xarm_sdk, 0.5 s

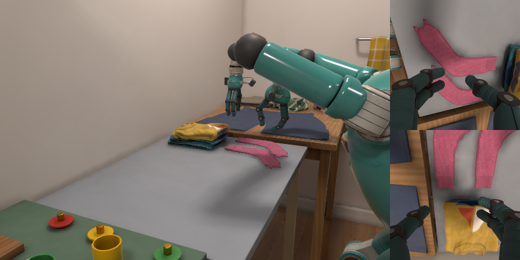R 620 -108 142, 1 0 -100, -16 99 -1, 78, tips 0 -50 146, 12 45 147, -12 44 147. L 433 -12 124, 22 3 -97, 98 -1 22, 33, tips 0 25 145, 12 -24 146, -12 -24 146. Base. Camera 16 1133 425, 52 -81 -26, -84 -54 -1
right.set_servo_cartesian([619.7, -108.2, 141.8, -179.7, 0.7, -170.9])
right.set_gripper_position(522)
right.move_thumb(0.0, -50.3, 145.7)
right.move_index(11.5, 44.9, 146.8)
right.move_middle(-11.5, 43.6, 146.7)
left.set_servo_cartesian([433.0, -12.1, 124.1, 167.2, -1.5, 89.9])
left.set_gripper_position(219)
left.move_thumb(0.0, 25.5, 144.7)
left.move_index(11.5, -24.2, 146.1)
left.move_middle(-11.5, -24.1, 146.1)
base.move(0.0, 0.0, 0.0)

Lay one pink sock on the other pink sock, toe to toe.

right.set_servo_cartesian([591.2, -131.1, 126.0, -180.2, 0.4, -172.4])
right.set_gripper_position(289)
right.move_thumb(0.0, -34.4, 145.7)
right.move_index(11.5, 22.7, 146.8)
right.move_middle(-11.5, 22.5, 146.8)
left.set_servo_cartesian([422.3, -40.0, 112.2, 171.7, -2.3, 73.8])
left.set_gripper_position(213)
left.move_thumb(0.0, 25.1, 145.7)
left.move_index(11.5, -23.9, 146.4)
left.move_middle(-11.5, -23.9, 146.5)
